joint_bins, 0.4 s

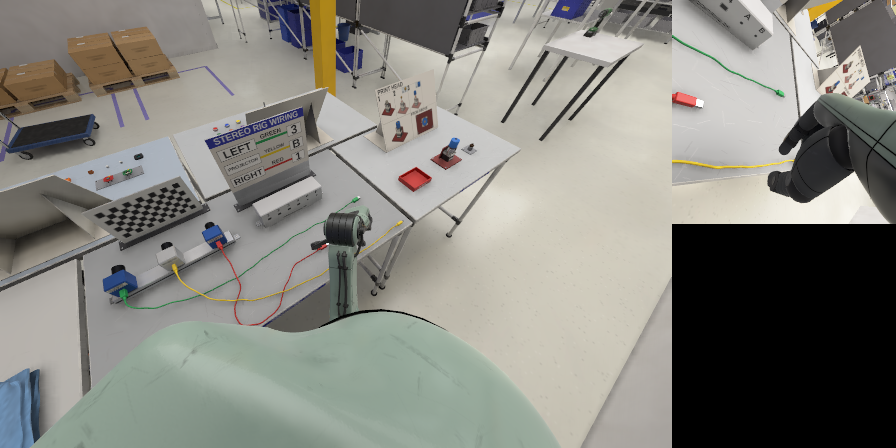R joints -36 6 137 -20 -103 -17, 478 194 118, 21 -32 -92, 83 56 0, 15, tips 19 33 149, 21 81 150, 8 52 90, -13 48 80. Torso joints 657. Base. Head 34 54. Camera 91 41 748, 49 32 -81, 55 -83 0

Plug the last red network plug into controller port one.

101 114 130 131 149 103 32 128 128 128 128 128 128 128 128 128 128 128 128 128 128 128 128 128 128
